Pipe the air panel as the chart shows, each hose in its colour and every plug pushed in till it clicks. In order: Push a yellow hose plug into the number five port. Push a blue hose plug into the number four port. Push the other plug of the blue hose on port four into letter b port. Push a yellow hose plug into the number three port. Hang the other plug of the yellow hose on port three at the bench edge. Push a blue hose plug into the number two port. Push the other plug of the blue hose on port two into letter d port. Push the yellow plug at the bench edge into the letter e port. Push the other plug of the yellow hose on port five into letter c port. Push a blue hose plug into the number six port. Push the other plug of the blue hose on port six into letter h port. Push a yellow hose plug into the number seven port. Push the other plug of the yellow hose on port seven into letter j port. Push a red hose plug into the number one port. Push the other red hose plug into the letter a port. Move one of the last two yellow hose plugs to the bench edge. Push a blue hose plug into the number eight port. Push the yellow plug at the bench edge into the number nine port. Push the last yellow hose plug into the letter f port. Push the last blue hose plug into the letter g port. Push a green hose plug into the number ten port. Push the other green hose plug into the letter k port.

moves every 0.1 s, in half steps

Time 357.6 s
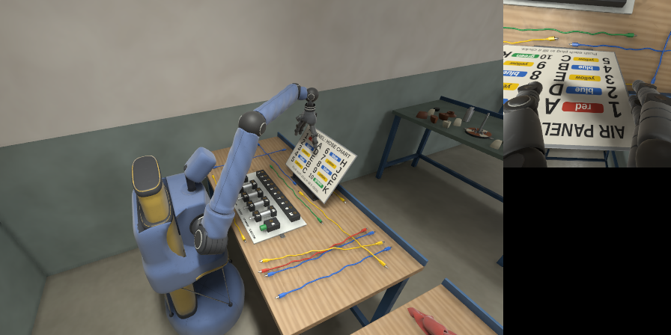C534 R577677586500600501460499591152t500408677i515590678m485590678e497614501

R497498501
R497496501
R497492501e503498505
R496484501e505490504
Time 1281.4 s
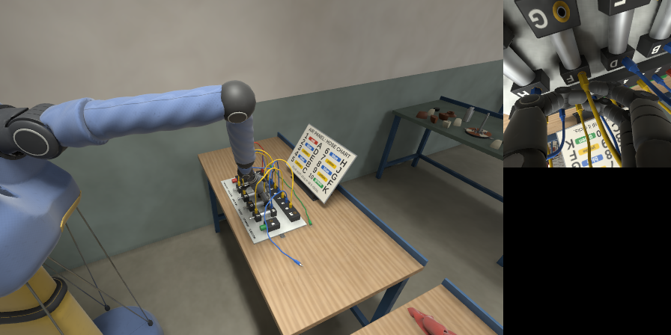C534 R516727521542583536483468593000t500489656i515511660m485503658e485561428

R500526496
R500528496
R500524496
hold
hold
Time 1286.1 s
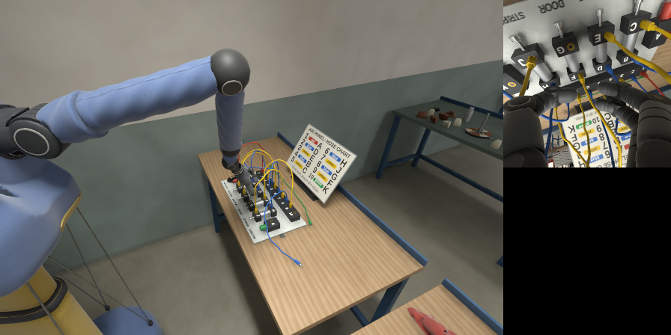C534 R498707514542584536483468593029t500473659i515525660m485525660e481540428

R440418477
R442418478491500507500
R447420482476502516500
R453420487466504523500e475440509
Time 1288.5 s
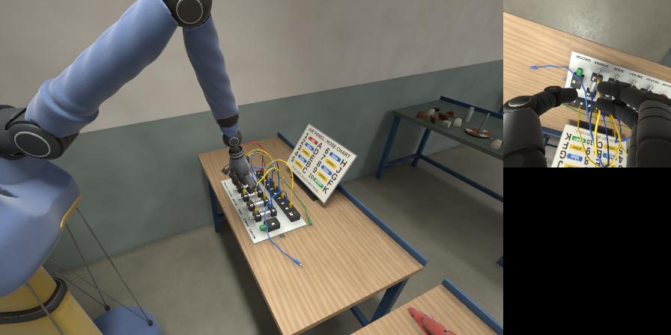C534 R491679469515599502436508576029t500474659i515525660m485525660e462497417

R558526405489430506500
R560528408489428506500
R561532413491428507500
R561536417491426505500
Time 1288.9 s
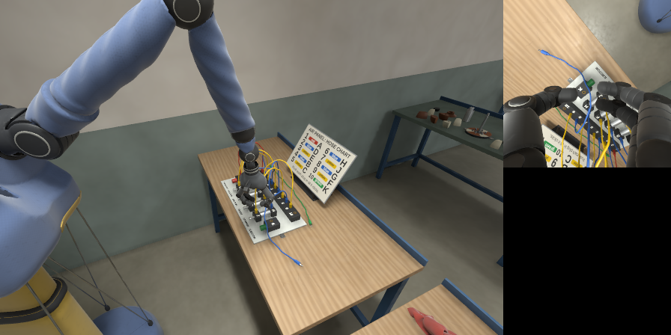C534 R504686451509600501406509534029t500474659i515525660m485525660e462498416

R564542421493426506500
R566548426493428506500
R570552432495430507500e538566533
R570562438496430505500
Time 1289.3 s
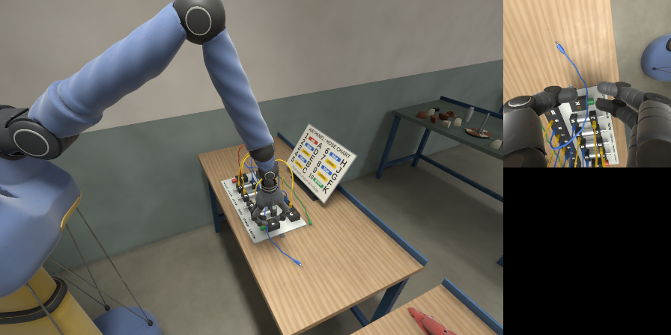C534 R518697436504600500402504482029t500474659i515525660m485525660e468507421

R571570445496432505500
R571580456498438506500
R570588469498444504500
R556586485499454502500
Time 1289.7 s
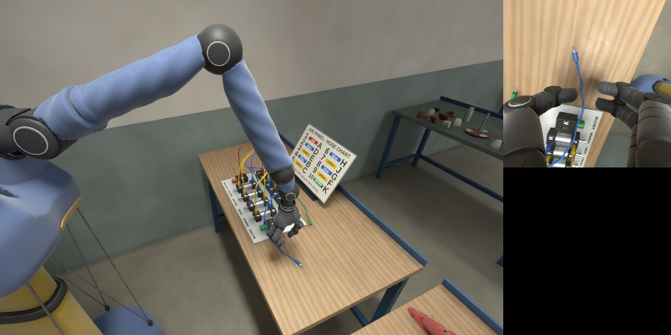C534 R532712429500600500416500445029t500474659i515525660m485525660e477526427

R542574498500466500500
R528556505500480500500
R517540507
R508518508501498498500
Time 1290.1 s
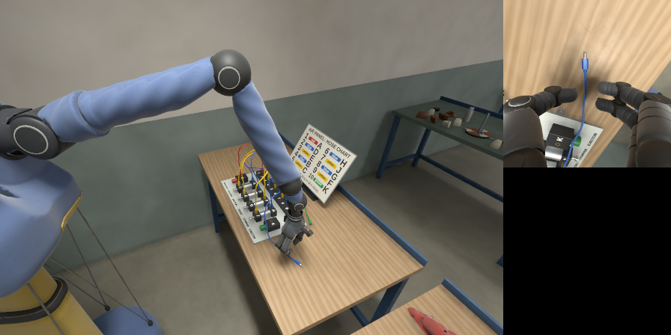C534 R539726429499600499427498432029t500474659i515525660m485525660e481540428

R501504503
hold
hold
hold
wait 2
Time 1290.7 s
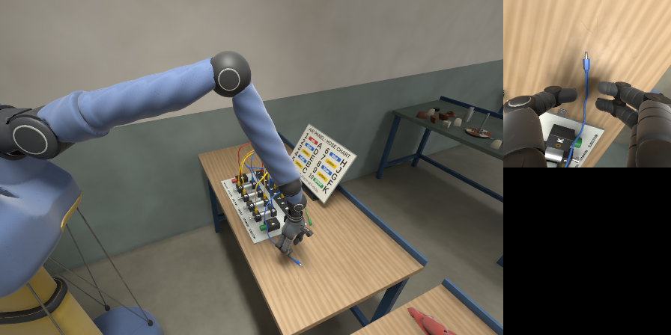C534 R540727429499600499427499432029t500474659i515525660m485525660e482542428

R503510493
R511526485501498498500
R517544481501494498500
R519554482501492498500
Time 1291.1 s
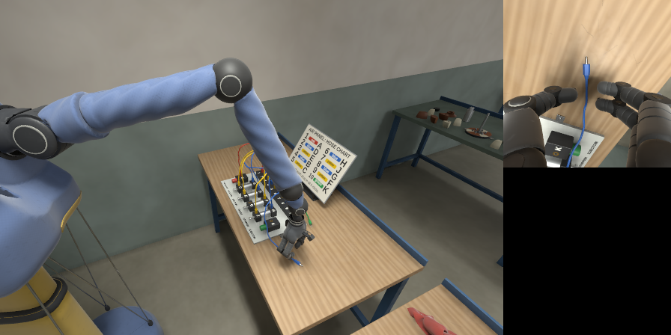C534 R542732427500600500428500430029t500474659i515525660m485525660e483547427

R513560484500492500500
R507560488501494498500
R503548493501496498500
R500532496
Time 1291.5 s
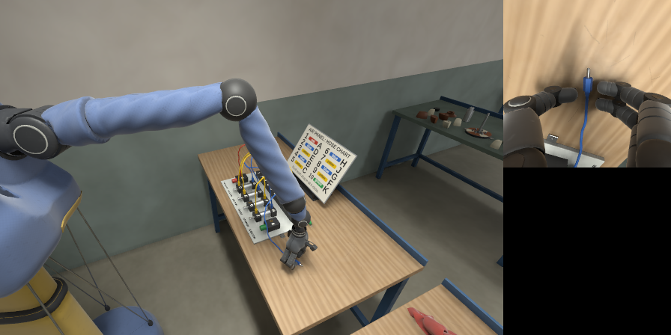C534 R544745425500600500431500427029t500474659i515525660m485525660e485560426

R498516499
R496510498
hold
hold
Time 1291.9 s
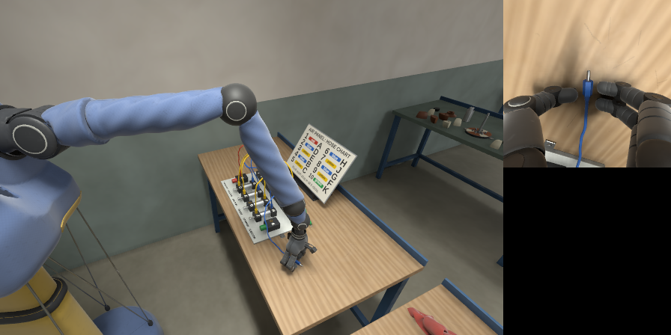C534 R544747425500600500432500427029t500474658i515524660m485525660e486562426

hold
Rt500504500i500495500m500496500
hold
Rm500496501
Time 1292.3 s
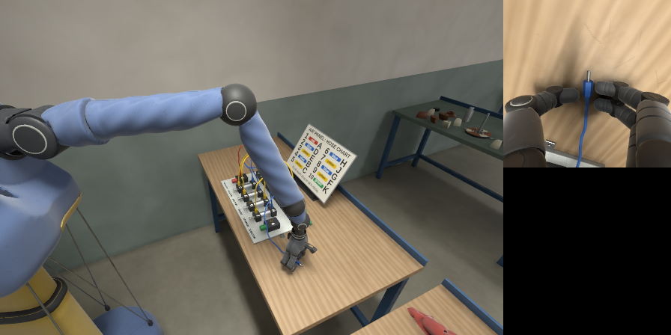C534 R545747425500600500432500427022t500477658i515520659m485522659e486562426

Rt500503501i500496501m500496501
Ri500496501m500496501
Rt500503501i500496501m500496501
Rt500504500i500495500m500495500
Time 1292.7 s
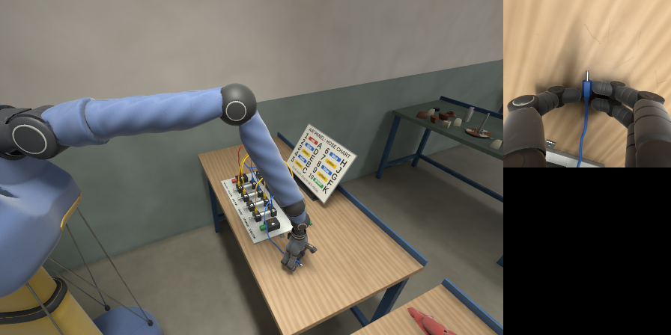C534 R544747425500600500432500427015t500479658i515516660m485517660e486562426

Ri500495500m500495500
Rt500504500i500495500m500495500
Rt500498500i500501500m500496500
Rm500496500
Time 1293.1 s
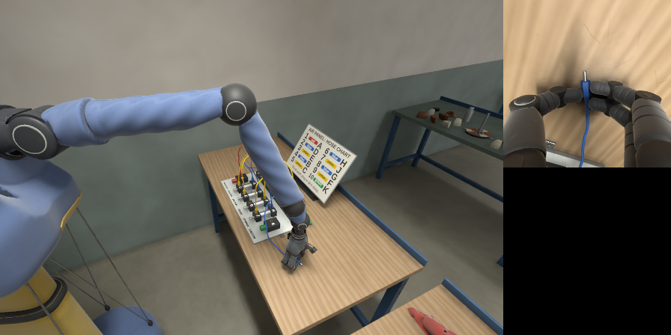C534 R544747425500600500431500427010t500481658i515514660m485513660e486562426

Rm500495500
Rt500499501
Rm500496501
Rm500496501
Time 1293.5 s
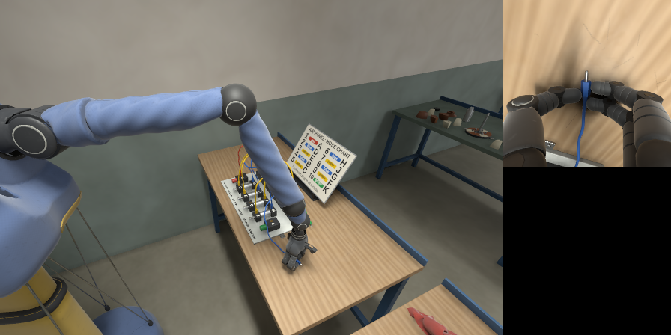C534 R544747425500600500432500427010t500480658i515515659m485509659e486562426

Rm500496501
Rt500503500i500499500m500499500
Rt500505499i500497499m500499499
Rt500506499m500498499
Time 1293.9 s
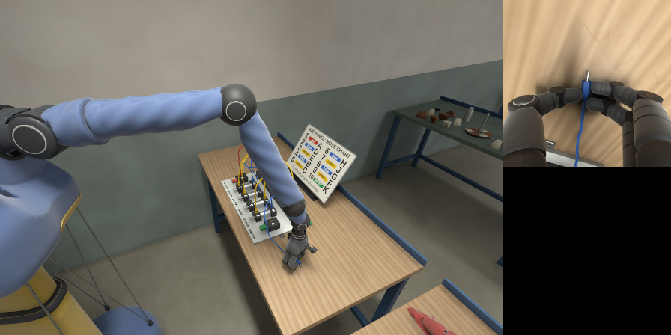C534 R544747425500600500432500427009t500481658i515515660m485509659e486562426

R497502501i500496499m500497499
Rt500505498
Ri500495498m500496498
Rt500506497m500495498
hold
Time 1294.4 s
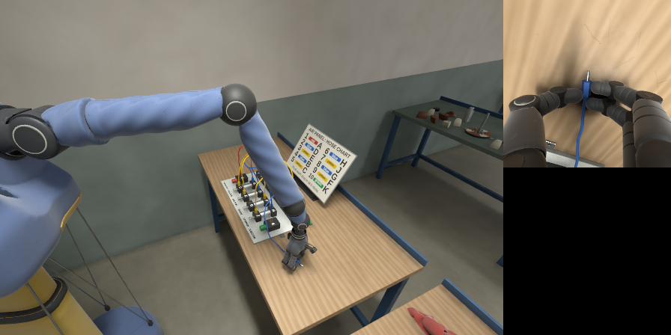C534 R545747425500600500432500427007t500482658i515515660m485509659e486562426

hold
Rt500507497i500494498m500494498
hold
Rt500508496i500493497m500493497
R497500501
R497494501
R497488501
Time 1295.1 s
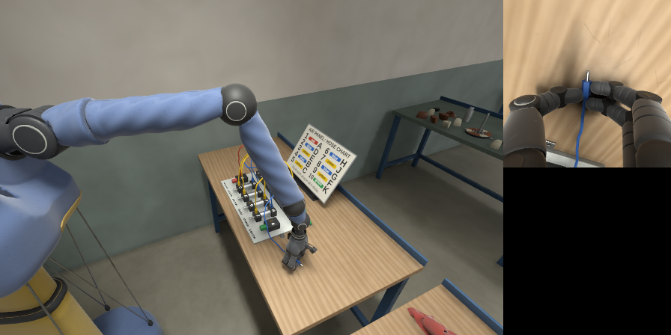C534 R544747425500600500432500427007t500482658i515514660m485508660e486562426

R498480499t500509496i500493497
R498478499
R496486498
hold
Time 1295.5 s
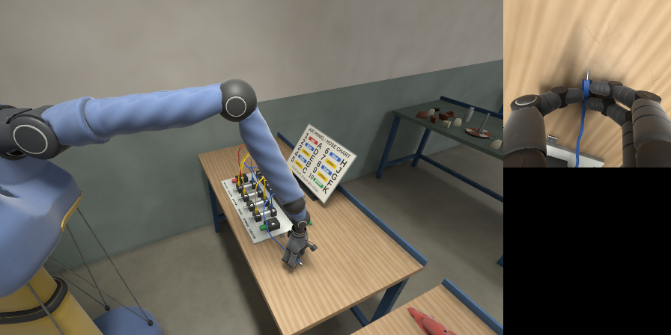C534 R544744425500600500431500427005t500484658i515513660m485509660e485559426

hold
Rt500506498i500495498m500494497
hold
hold
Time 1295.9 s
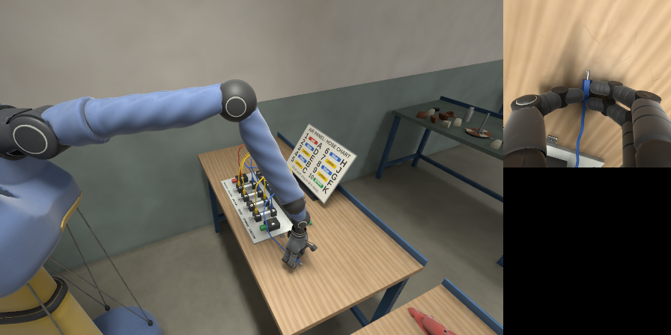C534 R544744425500600500431500427005t500484658i515513660m485509661e485559426

R496484498500502500500t500506497i500494497m500493496
R496468498500504500500
R490448498501512498500
R480434496501524498500
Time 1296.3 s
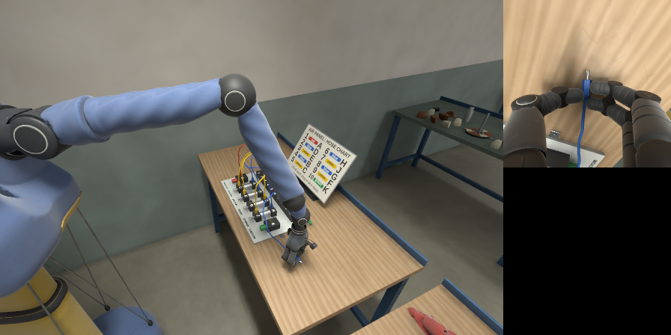C534 R544739425501600500429500430005t500484658i515513660m485509661e484554427

R457432495500538500500
R432442497501548503500
R413464500502558501500t500507496i500493497m500492496
R409484500500562500500t500508495i500492496m500491495
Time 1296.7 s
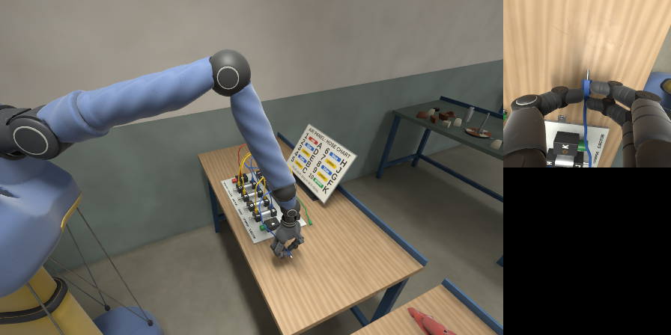C534 R531728425501600500410501457005t500484658i515513660m485509661e481539426

R407504504499566502500t500509495
R408514507501566503500m500491495
R409520509500566500500
R413522511500566500500
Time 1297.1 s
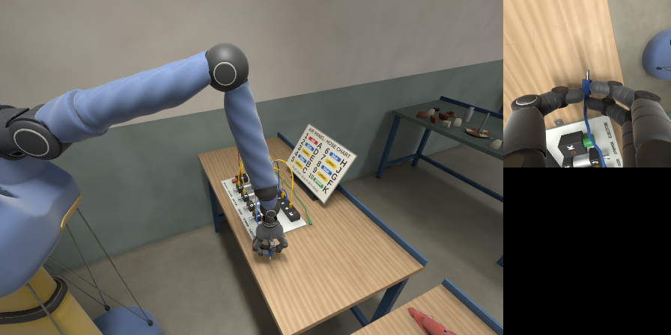C534 R515730426501600500400501497004t500484658i515513660m485509661e481536422

R411528515500566500500
R412532513499564502500
R410536512501562503500
R410542508502560501500
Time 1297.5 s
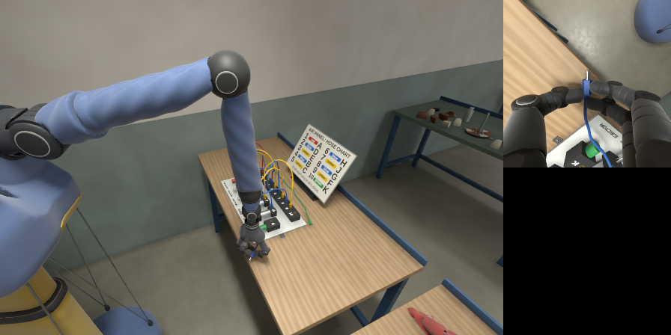C534 R497736429500600500410500543004t500484658i515513660m485509661e482541419

R416542497500550500500
R427540487500538500500
R445532481500524500500
R461524479500512500500
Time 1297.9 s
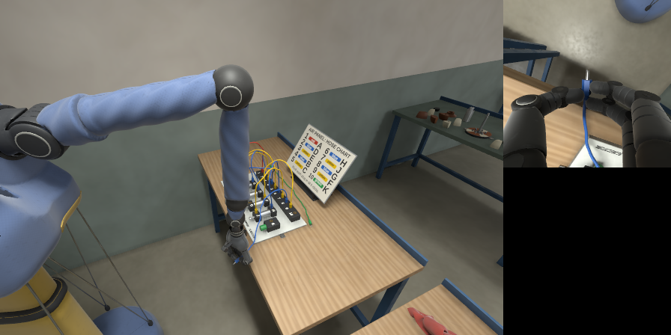C534 R480746428500600500430500571004t500484658i515513660m485509661e484549419

R477512484t500508497i500493497m500492496
R489504491t500506497i500494497m500493496
hold
hold
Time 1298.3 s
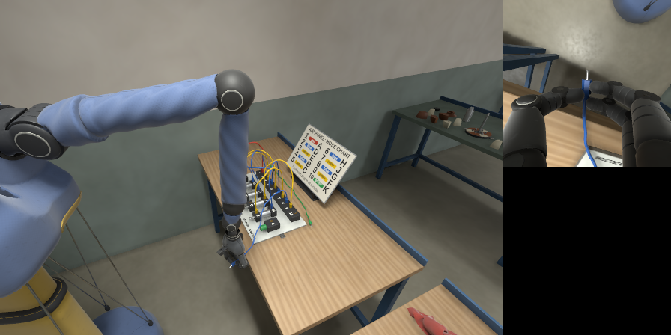C534 R477748426500600500431500572005t500484658i515513660m485509661e484551420

hold
Rt500504498i500496498m500495497
R498496499501502498500t500498499i500503499m500505498
Rt500491501i500510500m500514499
R498496499500500500500t500489502i500512500m500516499
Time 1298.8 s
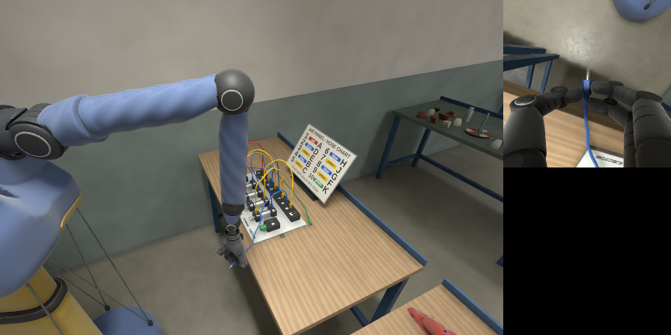C534 R477748426501600500432500573012t500481658i515516660m485514660e484551419

R499498497t500491500m500513500
Rm500506500
Rt500499499
hold
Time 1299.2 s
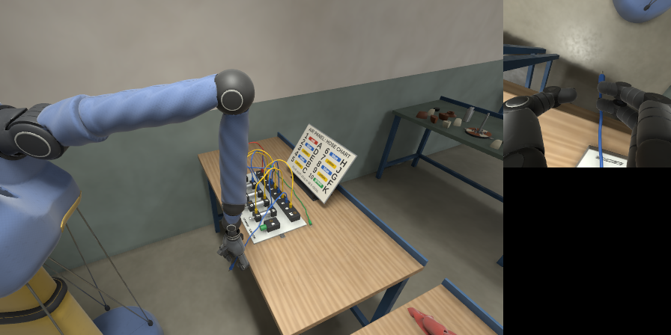C534 R477748425500600500431500573031t500472658i515525660m485526660e484551419

hold
hold
hold
hold
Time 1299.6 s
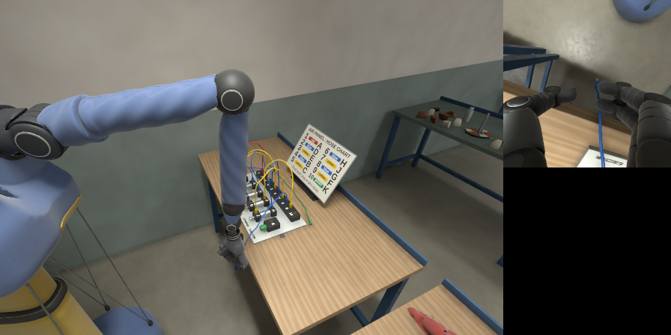C534 R477748425500600500431500573031t500473658i515526660m485526660e484551419

hold
hold
hold
hold
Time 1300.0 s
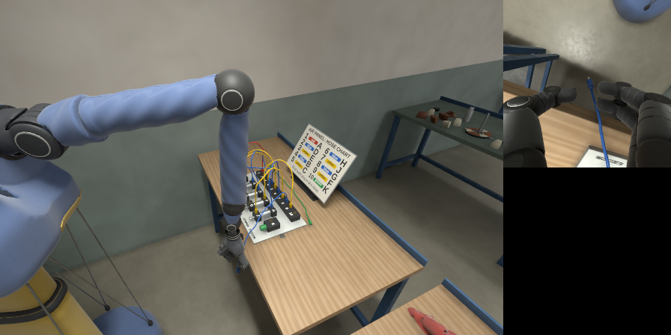C534 R477748425500600500431500573031t500473658i515526660m485526660e484551419

R497490501
R495478502
R493466510
R491458522
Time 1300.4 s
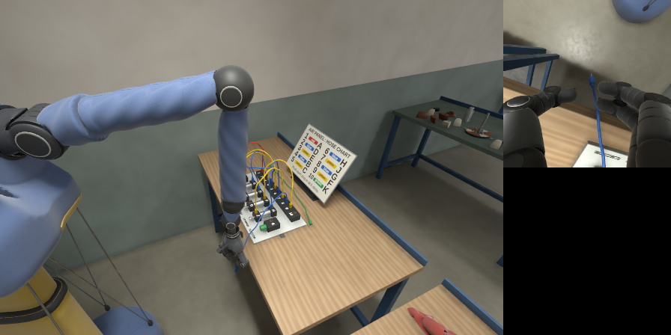C534 R477744427500600500431500573031t500473658i515526660m485526660e484548419

R492462535
R496472546
R497484542
R499492534
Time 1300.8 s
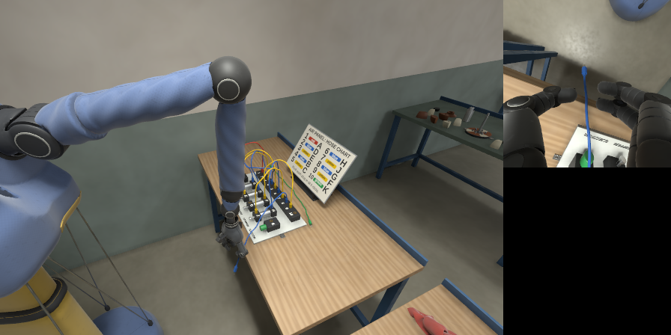C534 R476739435500600500431500573031t500473658i515526660m485526660e483543419

R500496522
hold
hold
hold
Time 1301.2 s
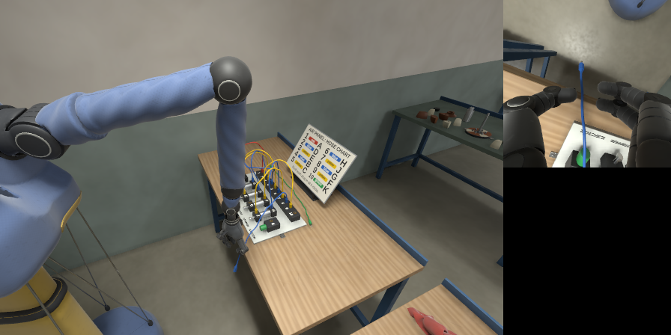C534 R476738438500600500431500573031t500473658i515526660m485526660e483543419

hold
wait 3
R489502485
R478508469503502499500
R468524452505504498500
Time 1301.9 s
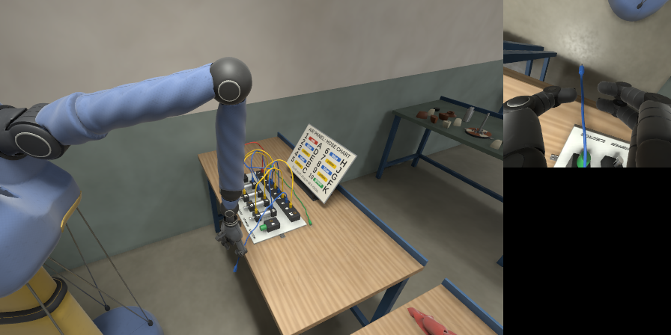C534 R475739436500600500431500573031t500473658i515526660m485526660e483544419

R466542447509506499500
R471560451511508500500
R481572464512508498500
R496580483512508498500
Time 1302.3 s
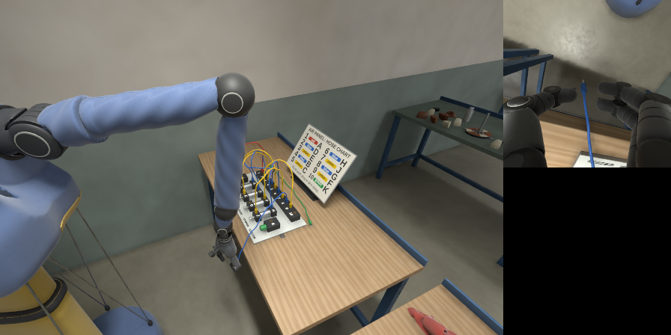C534 R469751426501600507436495576031t500473658i515526660m485526660e485556420

R505578498510506498500
R516560509507504499500
R518536514
R512514512
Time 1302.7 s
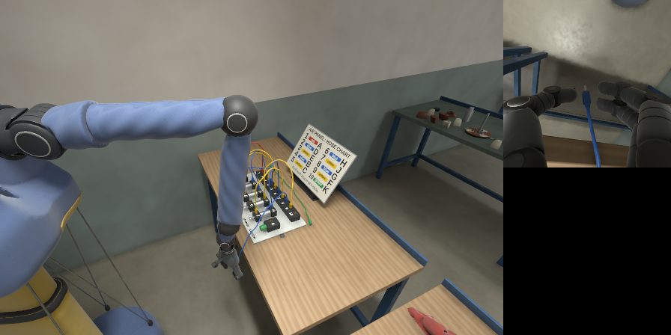C534 R472765427501599512438491578031t500473658i515526660m485526660e486569421

hold
hold
hold
hold
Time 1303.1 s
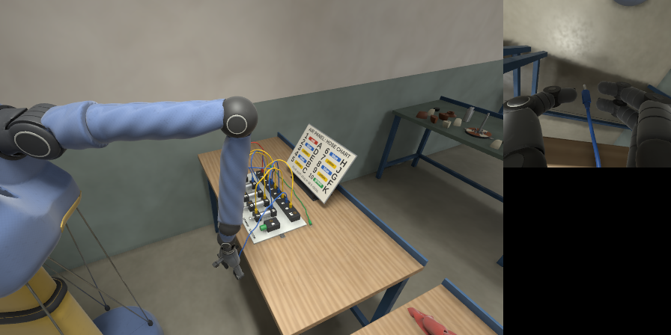C534 R472765428502599512438492578031t500473658i515526660m485526660e486570421

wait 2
R505504504501500498500
R513512510
R518514514503502497500
R518512514
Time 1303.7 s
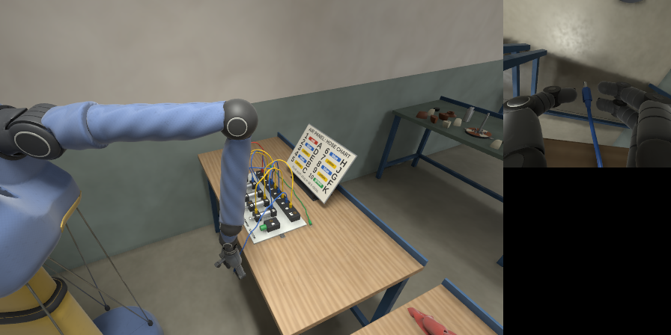C534 R475768430503599513438491578031t500473658i515526660m485526660e487572422

R512508512
R507504509501500498500
R505500504
hold
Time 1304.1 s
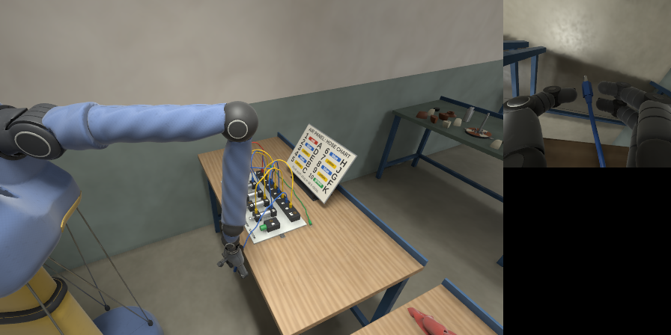C534 R477769432504599514439491578031t500473658i515526660m485526660e487574422

R498498499
hold
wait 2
Rt500506500i500495500m500495500
hold
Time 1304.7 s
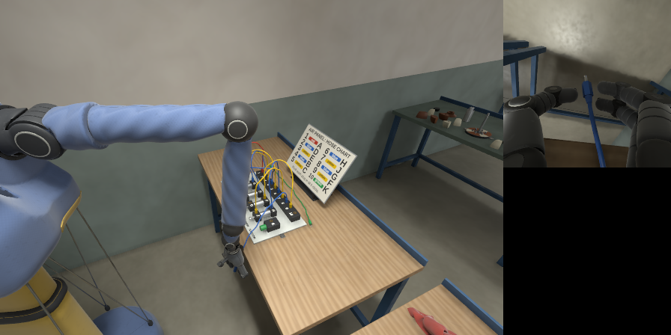C534 R477769432504599514439492578028t500474658i515525660m485525660e487574422

Ri500495500m500495500
Rt500503500i500495500m500495500
Ri500495500m500495500
Rt500502500i500495500m500495500
